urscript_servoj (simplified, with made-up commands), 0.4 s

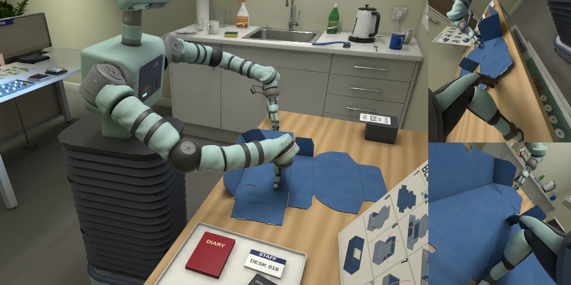R joints 64 27 -46 60 110 -79 -39, 574 -52 -2, 1 2 -100, 1 100 2, 81, tips 14 -31 89, 18 110 89, 3 111 90. L joints 38 71 -37 89 118 -66 -45, 511 349 18, 11 11 -99, -31 95 7, 81, tips 13 16 100, 18 -95 101, 3 -96 102. Torso joints 207. Base. Camera 615 -1030 658, -23 85 -48, 97 26 -1
right: servoj([1.1119, 0.4683, -0.7963, 1.0426, 1.9145, -1.3791, -0.6757])
right: rq_move(0)
right: set_thumb([0.014, -0.031, 0.089])
right: set_index([0.018, 0.110, 0.089])
right: set_middle([0.003, 0.111, 0.090])
left: servoj([0.6708, 1.2340, -0.6473, 1.5485, 2.0529, -1.1470, -0.7916])
left: rq_move(0)
left: set_thumb([0.013, 0.016, 0.100])
left: set_index([0.018, -0.095, 0.101])
left: set_middle([0.003, -0.096, 0.102])
set_torso([0.207])
set_base([0.000, 0.000, 0.0000])

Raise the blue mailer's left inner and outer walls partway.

right: servoj([1.1121, 0.4619, -0.8044, 1.0304, 1.9089, -1.3835, -0.6783])
right: set_thumb([0.014, -0.030, 0.089])
right: set_index([0.018, 0.110, 0.090])
right: set_middle([0.005, 0.105, 0.094])
left: servoj([0.6776, 1.2134, -0.6631, 1.5674, 2.0092, -1.1278, -0.7579])
left: set_middle([0.004, -0.095, 0.102])
set_base([0.000, 0.000, 0.0001])
